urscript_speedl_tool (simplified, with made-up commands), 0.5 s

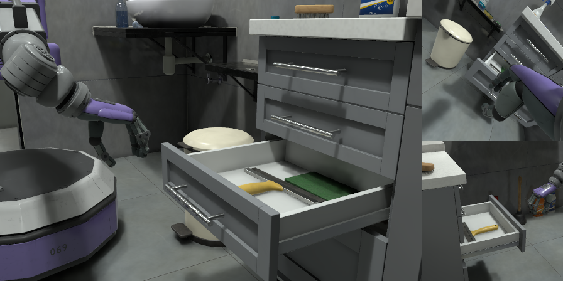R -167 244 746, 19 98 11, 82 -22 53, 39, tips 15 19 122, 21 72 123, 4 73 123, -12 74 120, -28 76 107. Camera 696, 0 28 96, 100 0 0

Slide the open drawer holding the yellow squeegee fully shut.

speedl(in_tool([-0.091, -0.073, 0.165, -0.15, -0.01, 0.10]), a=5)
rq_move(171)
set_thumb([0.000, -0.001, 0.003])
set_index([0.000, 0.012, 0.002])
set_middle([0.000, 0.008, 0.002])
set_ring([0.000, 0.000, 0.000])
set_little([0.000, 0.000, 0.000])
